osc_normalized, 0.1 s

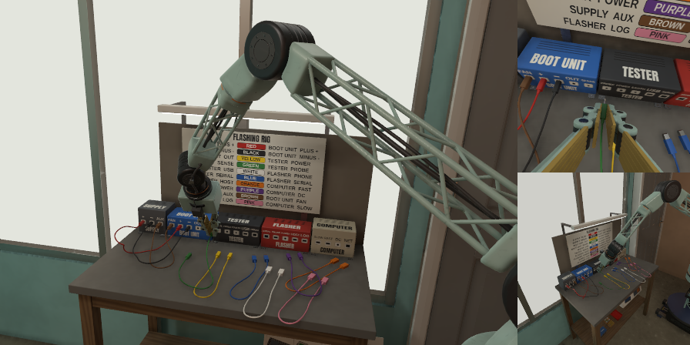R 769 -697 87, -1 -56 -83, -100 1 1, 11. Camera 386 554 694, 16 -94 -28, -98 -18 4

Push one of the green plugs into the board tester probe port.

[-0.004, -0.041, -0.037, 0.000, 0.000, 0.000, 1.00]
